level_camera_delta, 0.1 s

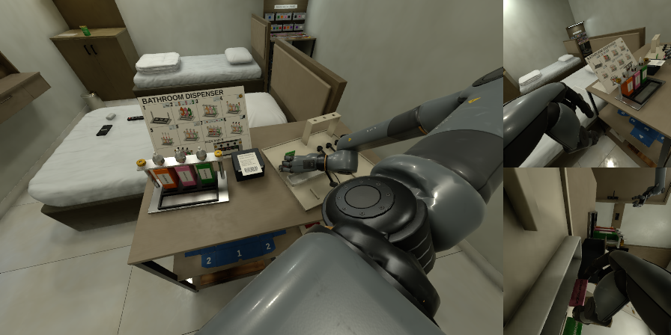R 154 521 491, -35 56 75, -93 -14 -33, 30, tips 17 14 124, 26 77 125, 6 44 75, -13 40 66. L -629 260 149, 34 94 6, -15 12 -98, 12, tips 17 -26 124, 25 -67 125, 6 -44 75, -13 -40 66. Base. Head -38 48. Camera 564, 0 74 67, 100 0 0

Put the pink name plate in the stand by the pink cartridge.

R500499500500500500483t501517498i499487497m500500497r500500497 L500500500t501500500i500501500m500500500r500500500 B500500500
